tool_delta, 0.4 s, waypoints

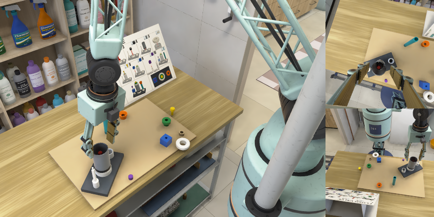R -191 771 667, -14 99 4, 65 6 76, 83. Camera 946, 2 67 74, 100 -3 0

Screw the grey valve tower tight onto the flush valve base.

R500498505496491478499
